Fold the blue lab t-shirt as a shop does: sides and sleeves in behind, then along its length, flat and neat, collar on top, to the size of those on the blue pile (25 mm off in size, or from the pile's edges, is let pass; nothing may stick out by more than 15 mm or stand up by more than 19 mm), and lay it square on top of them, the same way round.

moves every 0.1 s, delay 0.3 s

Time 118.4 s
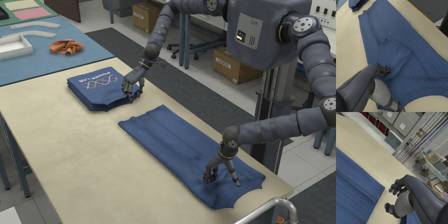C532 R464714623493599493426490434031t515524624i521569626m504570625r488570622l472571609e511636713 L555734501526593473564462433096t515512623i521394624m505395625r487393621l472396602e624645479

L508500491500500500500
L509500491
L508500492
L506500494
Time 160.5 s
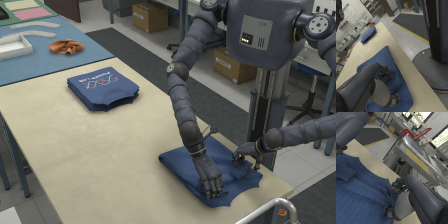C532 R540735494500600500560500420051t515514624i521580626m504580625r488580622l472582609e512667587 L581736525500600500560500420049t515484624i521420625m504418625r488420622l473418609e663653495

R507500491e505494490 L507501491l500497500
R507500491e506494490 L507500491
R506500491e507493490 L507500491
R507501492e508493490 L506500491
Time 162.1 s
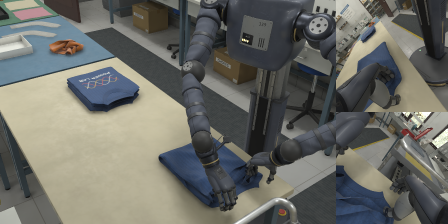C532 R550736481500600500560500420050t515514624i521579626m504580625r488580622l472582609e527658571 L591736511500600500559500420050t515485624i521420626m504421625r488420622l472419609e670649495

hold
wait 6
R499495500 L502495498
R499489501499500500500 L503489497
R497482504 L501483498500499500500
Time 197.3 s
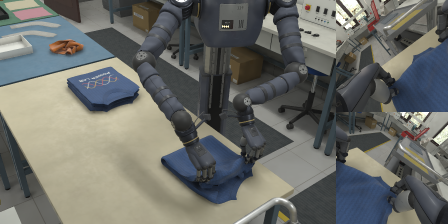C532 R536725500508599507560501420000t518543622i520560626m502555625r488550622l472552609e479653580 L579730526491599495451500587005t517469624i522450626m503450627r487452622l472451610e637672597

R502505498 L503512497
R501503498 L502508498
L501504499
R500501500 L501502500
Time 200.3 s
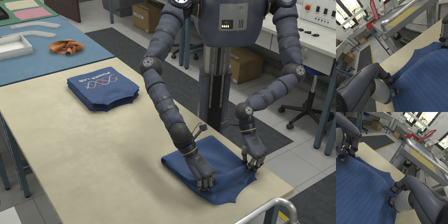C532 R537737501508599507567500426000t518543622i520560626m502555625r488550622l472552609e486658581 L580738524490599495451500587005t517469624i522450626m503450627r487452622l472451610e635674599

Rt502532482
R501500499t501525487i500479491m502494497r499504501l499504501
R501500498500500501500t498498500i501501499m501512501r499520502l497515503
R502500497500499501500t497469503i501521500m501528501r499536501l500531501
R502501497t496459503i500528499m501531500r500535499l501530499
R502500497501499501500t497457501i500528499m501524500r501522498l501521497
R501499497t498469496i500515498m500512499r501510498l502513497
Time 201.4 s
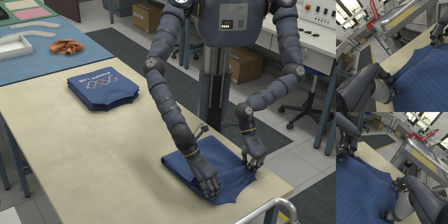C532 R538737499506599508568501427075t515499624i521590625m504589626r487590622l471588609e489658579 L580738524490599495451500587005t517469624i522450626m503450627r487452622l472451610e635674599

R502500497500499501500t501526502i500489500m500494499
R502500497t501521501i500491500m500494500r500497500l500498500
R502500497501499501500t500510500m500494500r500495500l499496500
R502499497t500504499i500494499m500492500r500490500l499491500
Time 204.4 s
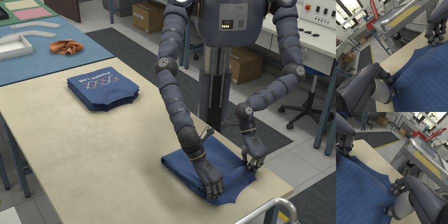C532 R541736494500600510571507430045t515515624i521576626m504576626r487572623l472574611e501656574 L580738524490599495451500587005t517469624i522450626m503450627r487452622l472451610e635674599

hold
R500499501
hold
R500499500
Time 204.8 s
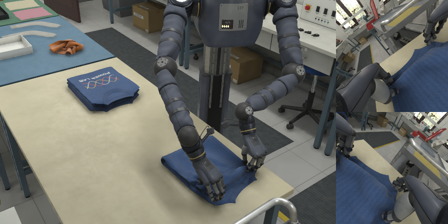C532 R541736494500600510571507429074t515503624i521591626m504591626r487592622l473591609e500656574 L580738524490599495451500587005t517469624i522450626m503450627r487452622l472451610e635674599

R500499500
hold
hold
R500500500
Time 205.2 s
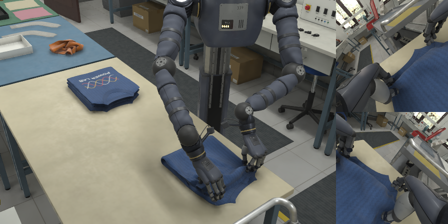C532 R540736495500600510570507429074t515502624i521591626m504591626r487592622l472593608e499656575 L580738524490599495451500587005t517469624i522450626m503450627r487452622l472451610e635674599

hold
Lt503459481i496525487
R500499500500501500500 Lt502467487i498517492m501508494r500496501l500496500
Lt499487496i499499498m500494498r500492500l499489501
R500497500 Lt498501500i500487501m501484501r500484500l500483500
R500496500500501500500 L500501500500500499500t498504500i501488499m501486499
R500495500 Lt497506500i501489498m501490498r501490500l501493499
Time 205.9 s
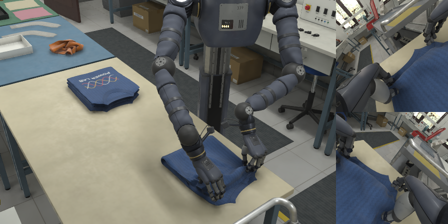C532 R540735495500600510570507429074t515502624i521591626m504591626r487592622l472593608e498656575 L580738524490599495451500587005t517469624i521449626m503450627r487452622l472451610e635674599

R500494501501502500500 L499499500t498504500i500492498m501494498l501496499
R500494500 L499497501i500498500m500499500
R500494500500501500500 L499496501t500498500i500499500m500499500r500502500l500501500
R500495500 L499496501t501488498i500505500m500502500e502497497
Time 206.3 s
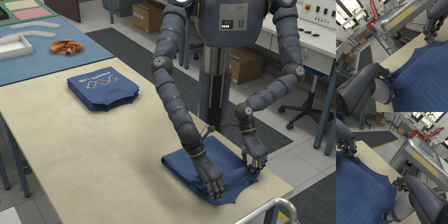C532 R540734495500600510569507428074t515502624i521591626m504591626r487592622l472593608e497655575 L580738524491599495451500587022t516471624i521436625m504434625r487436622l472434610e634674598

R499496500500501500500 L499496502t502477493i499510497m500505498
L499496502t503470489i499514496m500508498
R500498500 Lt502480492i499510497m500506498
R500499500 Lt501490496i500506498m500503499r500501500l500501500
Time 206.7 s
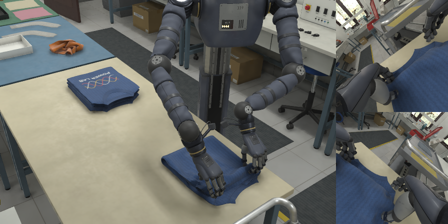C532 R540731495500599510568507427074t515502624i521591626m504591626r487592622l472593608e494654575 L580737524491599495451500587023t515470624i521433625m504432625r488436622l472434609e635673598

Lt501495499i500505500m500502500r500502500
Lt500499500i500503500m500501500l500502500
L500499500t500501501i500502500r500502500
Lt500501501r500503500l500502500
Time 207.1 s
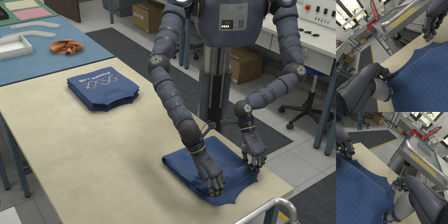C532 R540730495500599510567507426074t515502624i521591626m504591626r487592622l472593608e494654575 L580736524491599495451500587007t516458621i521437624m504435624r488437622l472435609e635673598

Lt500502501i500501500m500501500
Lt499502500
Lt499502500i500499500
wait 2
Lt500501500
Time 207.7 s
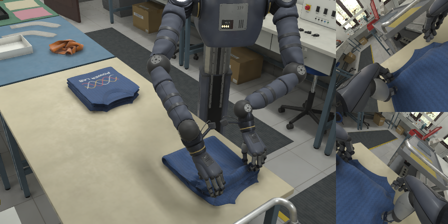C532 R540731495500599510567507426074t515502624i521591626m504591626r487592622l472593608e494654575 L580736524491599495451500587012t516464623i521437625m504436625r487440622l472438609e635673598

Lt500502501m500499501r500499500
Lt500507501i500496501m500496501r500494500l500494500
Lt500512501i500492501m500492501r500488500l500489500
L500499499t500513500i500491500m500491500r500487499l499486500
Lt500510500l501490500
Ll501495500
L501499500
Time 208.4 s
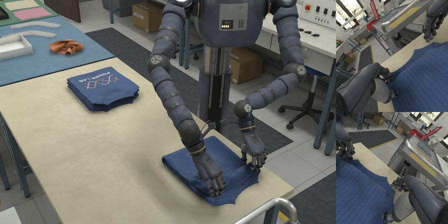C532 R540731495500599510567507426074t515502624i521591626m504591626r487592622l472593608e494654575 L580736524491599495451500587024t515471624i521432626m504432626r487434622l472433609e635673598

hold
L501499499
hold
L500499500501499500500
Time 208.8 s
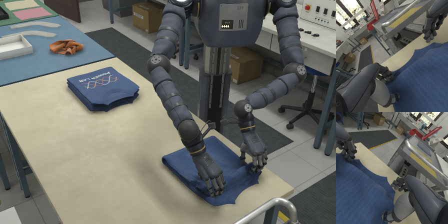C532 R540731495500599510567507426074t515502624i521591626m504591626r487592622l472593608e494654575 L580735524491599495451500587040t515481624i521426625m504426625r487425621l473423609e635673598

L500499500
L500499500500500500500
L500500500
hold
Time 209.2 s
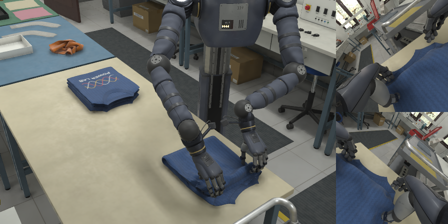C532 R540731495500599510567507426074t515502624i521591626m504591626r487592622l472593608e494654575 L580735524491599495450499587040t515481624i521426625m504426625r487425621l473423609e635672597

Lt500494500i500504500m500505500r500504500l500504500
hold
Lt500494500i500504500m500505500r500504500l500504500
Lt500495500i500504500m500505500r500504500l500505500
Lt500496500i500504500m500505500r500504500
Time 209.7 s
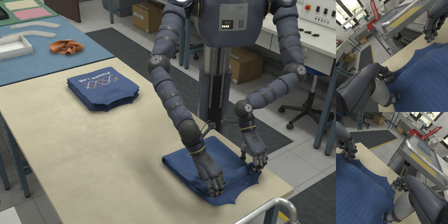C532 R540731495500599510567507426074t515502624i521591626m504591626r487592622l472593608e494654575 L580735524491599495450500587035t515478624i521428625m504428625r487427621l473425609e635672597

Lt500496500i500504500m500505500r500504500l500505500
Lt500496500i500504500m500505500r500504500l500505500
Lt500496500i500504500m500505500r500504500l500505500
Lt500496500i500504500m500505500r500504500l500506500
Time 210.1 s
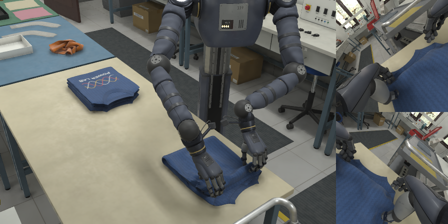C532 R540731495500599510567507426074t515502624i521591626m504591626r487592622l472593608e494654575 L580735524491599495450500587024t515472624i521433625m504434625r487432621l472431609e635672597

Lt500495500i500504500m500506500r500504500l500506500
Lt499495500i500504500m500506500r500504500l500506500
Lt499495499i500505500m500506499r500504500l500506500
Lt500494499i500505500m500507499r500504500l500506500
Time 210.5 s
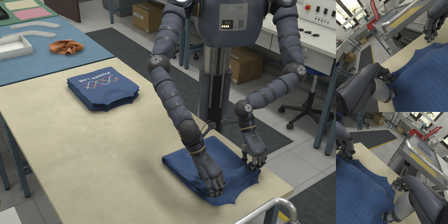C532 R540731495500599510567507426074t515502624i521591626m504591626r487592622l472593608e494654575 L580735524491599495450500587015t516468625i521437625m504440626r487437621l472437609e635672597

Lt500493499i500505500m500507499r500504500l500506500
Li500506500m500507499r500504500l500506500
Lt500498499i500507499m500508498r500504500l501506500
Li500508499m500503498r500504500
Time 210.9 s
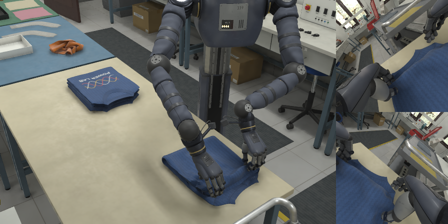C532 R540731495500599510567507426074t515502624i521591626m504591626r487592622l472593608e494654575 L580735524491599495450500587008t515466625i521442626m504445626r487442621l472445610e635672597

Li500508498r500504500
Li500507499r500504500
Lt500488497m501505498r500506500
Lt502472490i498513494m501509496
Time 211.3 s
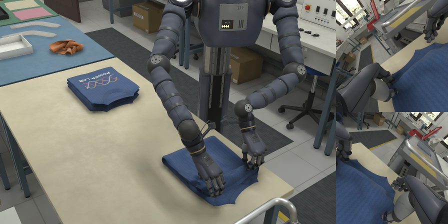C532 R540731495500599510567507426074t515502624i521591626m504591626r487592622l472593608e494654575 L580735524491599495450500587007t515469625i521446626m503447626r487447621l473451610e635672597

Lt505459481i498520490m501513494
Lt506455476i498523488m501513493
Li499524488
Li499526488m503514493
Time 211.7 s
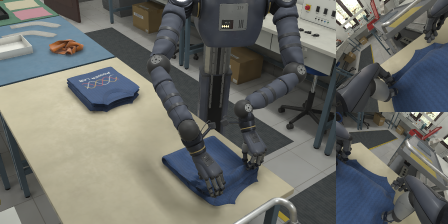C532 R540731495500599510567507426074t515502624i521591626m504591626r487592622l472593608e494654575 L580735524491599495450500587004t515467625i520447626m504448626r487452622l473451610e635672597

Li498527487
hold
Lt504459477m501516492
hold
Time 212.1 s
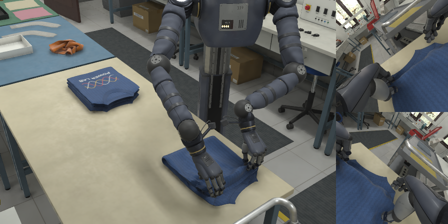C532 R540731495500599510567507426074t515502624i521591626m504591626r487592622l472593608e494654575 L580735524491599495450500587002t517463624i521445627m503448627r487452622l473451610e635672597

L499498501
L498495503t504458477i497528486
L497492505
L496490507
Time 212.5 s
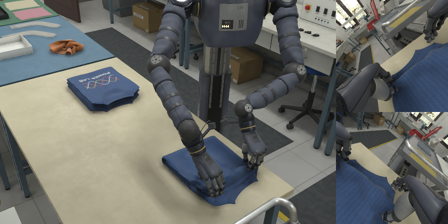C532 R540731495500599510567507426074t515502624i521591626m504591626r487592622l472593608e494654575 L580735524491599495450500587002t517463624i521445627m504448627r487452622l473451610e635672597

L495488507m502516491
L495488507
L496489506
L497492505
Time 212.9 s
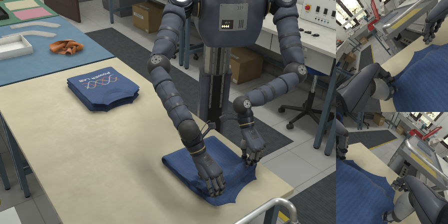C532 R540731495500599510567507426074t515502624i521591626m504591626r487592622l472593608e494654575 L579732526491599495450500587001t517463624i522445627m503448627r487452622l473451610e636672598

L498496503
hold
hold
hold
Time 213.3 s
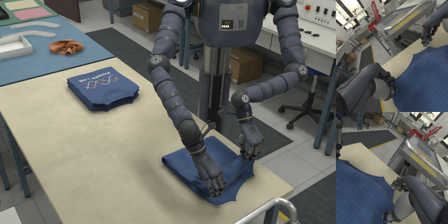C532 R540731495500599510567507426074t515502624i521591626m504591626r487592622l472593608e494654575 L577727528491599495450500587001t517463624i522445627m502448627r487452622l473451610e637672598

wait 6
R500502500t500498500i500502500m500502500r500502500l500502499
R501505500
R502509501
R502511501500499500500
R501512500
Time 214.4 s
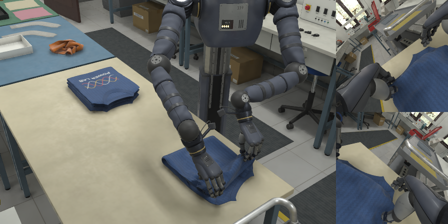C532 R540731495500599510567507426076t515501624i521592626m504592626r487593622l472594607e494654575 L577727528491599495450500587001t517463624i522445627m502448627r487452622l473451610e637672598

R502511500499499500500l500499500
R501509500
R501507500l501499501
Rl501499501
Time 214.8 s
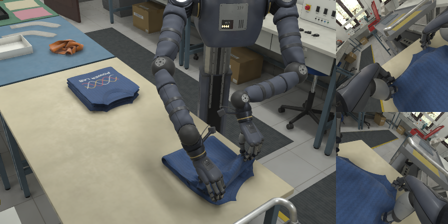C532 R541736495500599510568507427078t515500624i521593626m504593626r487594622l472595607e498656575 L577727528491599495450500587001t517463624i522445627m502448627r487452622l473451610e637672598

hold
Rl500501500
hold
hold
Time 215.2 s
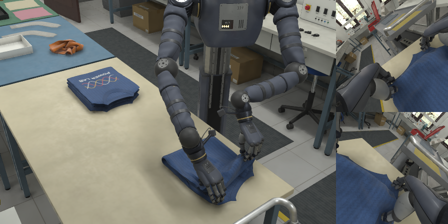C532 R541738495500600510568507427078t515500624i521593626m504593626r487594622l473594607e501657575 L577727528491599495450500587001t517463624i522445627m502448627r487452622l473451610e637672598

R500501500
R500502500
R500502501
hold
R500501501
R500501500
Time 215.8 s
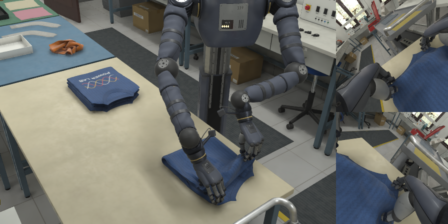C532 R541739495500600510568507427078t515500624i521593626m504593626r487594622l473594607e501657575 L577727528491599495450500587001t517463624i522445627m502448627r487452622l473451610e637672598

R500502500
hold
hold
R500501501
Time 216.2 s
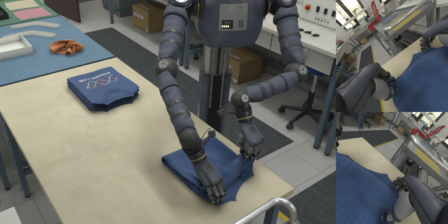C532 R541739495500600510568507427078t515500624i521593626m504593626r487594622l473594607e502657575 L577727528491599495450500587001t517463624i522445627m502448627r487452622l473451610e637672598

R500502501
hold
R500501500t501500500
hold
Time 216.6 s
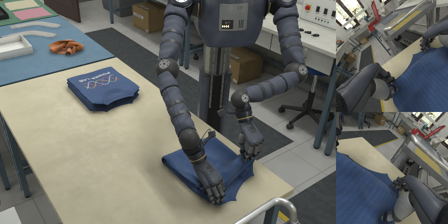C532 R541740495500600510568507427078t515500624i521593626m504593626r487594622l473594607e502658575 L577727528491599495450500587001t517463624i522445627m502448627r487452622l473451610e637672598

R500502500
hold
Rm500501500
hold
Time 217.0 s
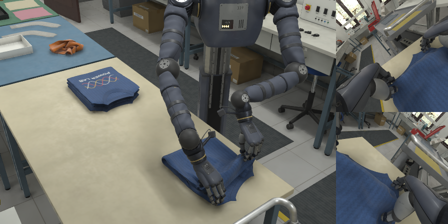C532 R541740495500600509568507427078t515500624i521593626m504593625r487594622l473594607e502658575 L577727529491599495450500587001t517463624i522445627m502448627r487452622l473451610e637672598

hold
hold
hold
Rm500502500
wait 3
Rt500501501
hold
hold
Rt500499500i500501500m500501500r500499500l499500500
Rt500506500i500497500m500498500r500495500l500496501
Rt501516500i500492500m500495500
Rt501525500i500488501m500493500
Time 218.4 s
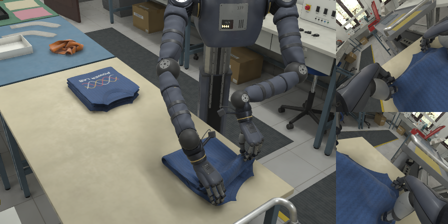C532 R541740495500600509568507427078t515500625i521593626m504593625r487594622l473594607e503658575 L577727529491599495450500587001t517463624i522445627m502448627r487452622l473451610e637672598

Rt501519499i500490500m500493500r500496500l499500500
Rt500509499m500494500r500493500l499498499
Rt500504499i500495499m500492500r500489500l499493499
Ri500496499m500492500r500488500l500491499
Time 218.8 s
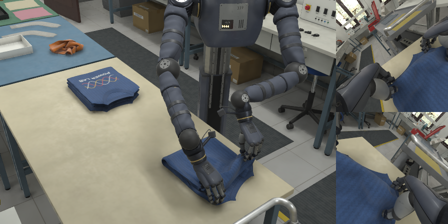C532 R541740495500600510568507427063t516511625i521586626m504590625r487589622l474587610e503658575 L577727529491599495450500587001t517463624i522445627m502448627r487452622l473451610e637672598

Rt500501500m500493500l500493499
Ri500498500m500495500r500494500l500495500
Rr500495500l500496500
Rt499501499i500499500m500498500
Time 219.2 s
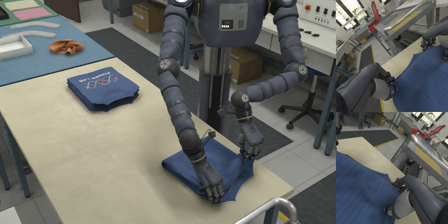C532 R541740495500600510568507427048t516518625i521579625m504581625r487579622l473580609e503658575 L577727529491599495450500587001t517463624i522445627m502448627r487452622l473451610e637672598

Ri500498500m500498500l500498500
Rt499501500r500498499l500498500
Ri500499500
Rr500498500
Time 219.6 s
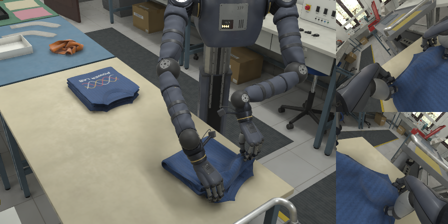C532 R541740495500600510568507427045t516517624i521577625m504576625r487573622l473574609e503658575 L577727529491599495450500587001t517463624i522445627m502448627r487452622l473451610e637672598

Rl500499500
Rr500498500
Ri500499500m500499500
hold
Rt500507499i500496500m500498500
Rt501521496i500490499m500494499 L500500500
R498502501501500500500t503535489i500482496m500490497r500498500l500499500
Rt504541484i499479494m500488497r500496500l500497500
R499501501t503532486i499482494m500488497r500494500l500495500
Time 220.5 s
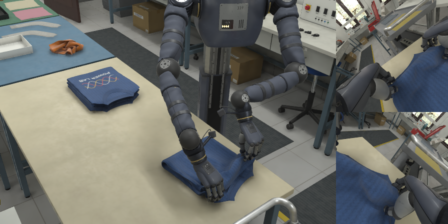C532 R541740495500600510568507427041t515518624i521574625m504573625r487571622l473572609e503658575 L577727529491599495450500587001t517463624i522445627m502448627r487452622l473451610e637672598

R499502501500500501500t502523490i499484495m500490498r500493500l500494500
R498502501501500501500t503523489i500483494m501490497r500494500l500494500
R499502501501500501500t503524488i500481494m501489497r501494499l500495500
R498502501501500501500t503525487i500480493m501489497r501494499l500496500
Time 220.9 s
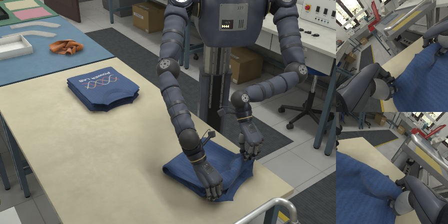C532 R541740495500599510568508427009t517541619i520564624m504565623r487567622l473568609e503658575 L577727529491599495450500587001t517463624i522445627m502448627r487452622l473451610e637672598

R498502501501500501500m500489497
R498503502501500501500t503527486i499480492m500488496r500494499l500498500
R498502502501500501500i498479492m500488496l500498500
R497502502502500501500t503528485
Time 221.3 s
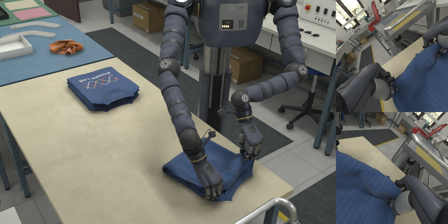C532 R541740495499599511568509428008t517540621i522563624m505563624r487563622l472562609e503657575 L577727529491599495450500587001t517463624i522445627m502448627r487452622l473451610e637672598

Rm500488496r500495499l500498500
R498503501501500502500t503529485i500478492
R498503501502500502500m501488496
R498502501502500502500t503530484m501488495r501495499l500499500
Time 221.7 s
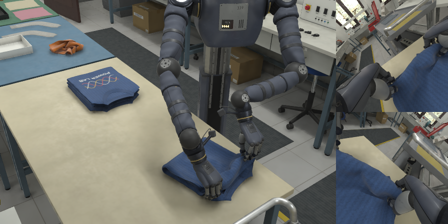C532 R540740496498599513568511428008t517540621i520562625m504562625r487561622l472560609e503657574 L577727529491599495450500587001t517463624i522445627m502448627r487452622l473451610e637672598

R498502501502500502500t503531484i500477491m501487495l500498500
R498503502502500502500
R498503502503501502500r501492497
R498503502503501503500t503532483m501486495l500499500
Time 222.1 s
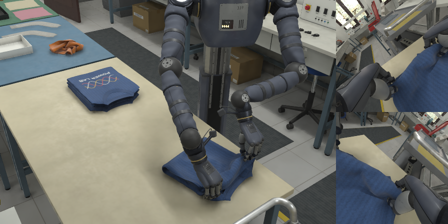C532 R540740496496599515568513428008t517540621i520562625m504561625r487560622l472558609e505656574 L577727529491599495450500587001t517463624i522445627m502448627r487452622l473451610e637672598

R498503501503500504500i499477490
R498502501503500503500
R498503502503500502500t503533482i501476490
Ri503477491r501498499l500499500
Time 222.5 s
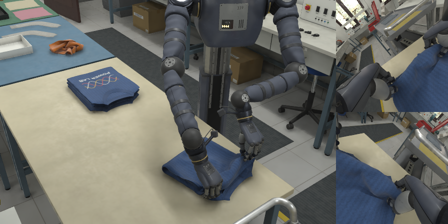C532 R540740496493598518567518428007t517539622i520562625m505561625r487556621l472557609e507655573 L577727529491599495450500587001t517463624i522445627m502448627r487452622l473451610e637672598

R498502502
R497502502i504477491
Rt504534481m501487494
Ri501476490
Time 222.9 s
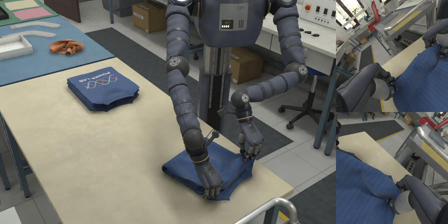C532 R540740497491597520567521429007t517539622i516561625m504559625r488552620l472556609e512654572 L577727529491599495450500587001t517463624i522445627m502448627r487452622l473451610e637672598

R499503501t501536481i493479491m500485494l500499500
Ri494478491r500499500
Ri499477490
Rt502537480i494477490l500499500
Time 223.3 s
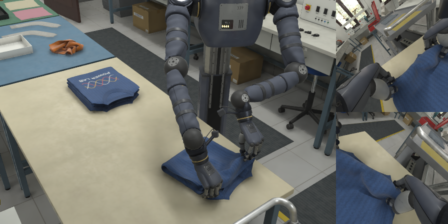C532 R539740497491597521567521429007t518538623i522560625m504560626r488552620l472555609e510654572 L577727529491599495450500587001t517463624i522445627m502448627r487452622l473451610e637672598

Rm500485493r500498500l500499500
Ri498476489
Rm501484493l501499500
Rr500498499
